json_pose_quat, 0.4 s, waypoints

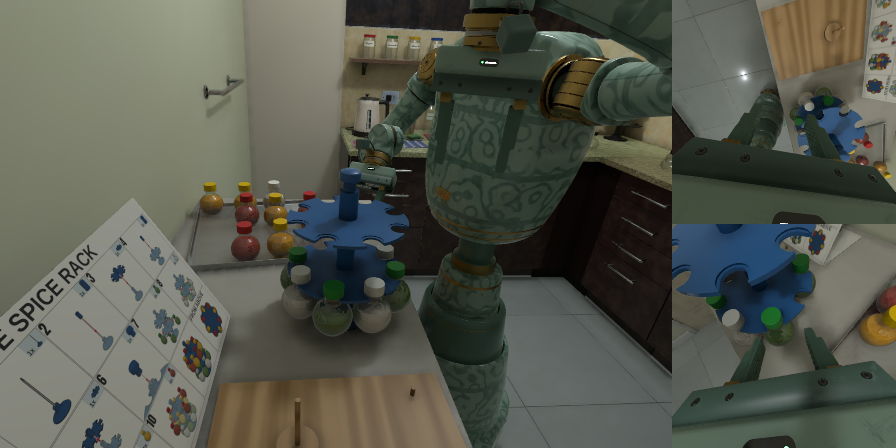R 392 25 155, 53 53 -66, 71 -70 0, 56. L 422 403 391, 1 -1 -100, 75 -66 1, 60. Base. Camera 738 778 510, -33 -84 -42, -94 34 4
{"right": {"position": [0.392, 0.025, 0.155], "rotation": [0.158, -0.841, -0.350, -0.382], "gripper": 0.056}, "left": {"position": [0.422, 0.403, 0.391], "rotation": [0.004, 0.912, 0.409, 0.001], "gripper": 0.060}, "base": [0.000, 0.000, 0.000]}

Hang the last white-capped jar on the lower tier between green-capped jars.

{"right": {"position": [0.431, -0.116, 0.149], "rotation": [0.112, -0.877, -0.245, -0.398]}}
